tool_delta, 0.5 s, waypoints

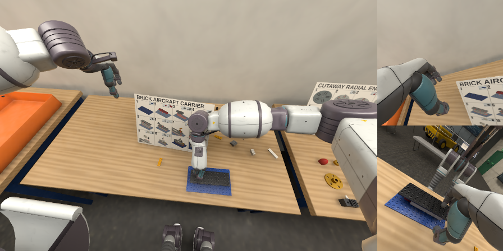R 53 659 218, 0 100 0, -11 0 -99, 41, tips 22 17 145, 21 103 149, 9 55 93. L -321 383 482, 0 100 0, 24 0 -97, 69, tips 21 -13 153, 30 -103 155, 6 -102 154. Base. Camera 734, 0 81 58, 100 0 0

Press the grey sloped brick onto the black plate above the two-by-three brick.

R515486487500500511490t502506490i503491489m500500500 L500499501500500500499t500500500m500500500 B500500500
